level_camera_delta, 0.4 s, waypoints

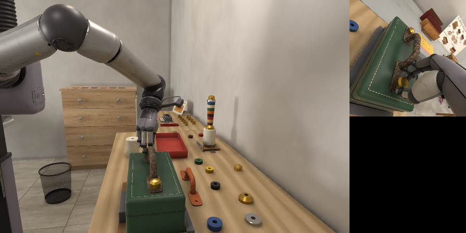R -67 224 580, 0 100 0, -17 0 -99, 16, tips 11 25 104, 20 53 105, 6 54 105, -8 36 47. Base. Camera 1168, 0 21 98, 100 -2 0

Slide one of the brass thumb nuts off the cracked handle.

R500493500500489501486t504520493i499490497m499491497r500500500 B500501500
